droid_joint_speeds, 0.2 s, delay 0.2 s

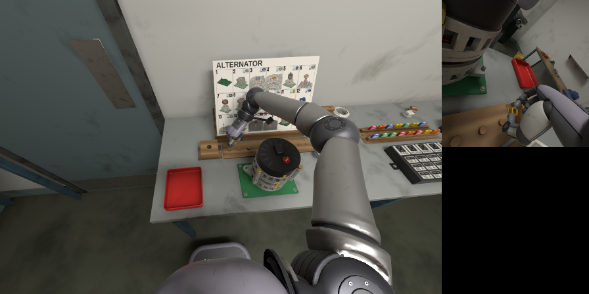R joints 96 31 63 61 -37 -81 -108, 520 -109 77, 0 0 -100, -59 81 0, 6, tips 15 26 90, 15 51 92, 6 38 53, -8 35 48. Torso joints 813. Base. Head -6 54. Camera 124 -9 615, 58 -6 -81, -10 -100 0

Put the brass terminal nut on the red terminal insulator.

[0.49, 0.38, -0.01, 0.48, 0.03, -0.41, 0.02, 1.00, 0.002, 0.005, -0.003, 0.000, -0.005, 0.000, 0.000, 0.000, 0.000, 0.000, 0.000, 0.000, 0.000, 0.000, 0.000, 0.00, 0.00, 0.00]
